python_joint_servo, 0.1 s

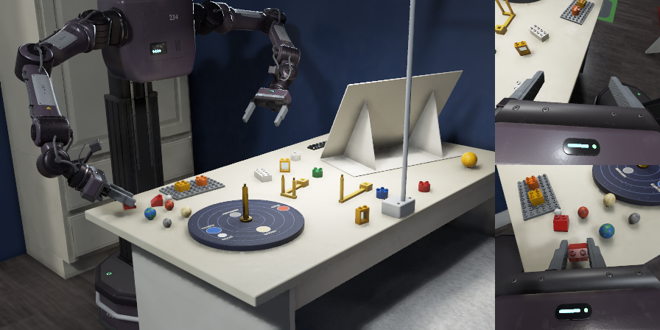R joints 67 65 -98 51 -39 62 -152, 541 -433 41, 32 75 -57, 92 -40 0, 30. L joints 26 83 -51 121 -31 21 -132, 407 165 112, 21 -79 -57, -97 -26 0, 110. Torso joints 680. Base. Camera 1842 -1195 604, -71 64 -31, 68 74 -3
right.servo_j([1.176, 1.128, -1.704, 0.897, -0.674, 1.077, -2.649])
right.gripper.move(0.030)
left.servo_j([0.459, 1.455, -0.894, 2.106, -0.546, 0.366, -2.302])
left.gripper.move(0.110)
torso.move(0.680)
base.move(0.000, 0.000, 0.000)

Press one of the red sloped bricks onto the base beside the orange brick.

right.servo_j([1.232, 1.190, -1.687, 1.051, -0.722, 1.005, -2.634])
right.gripper.move(0.000)
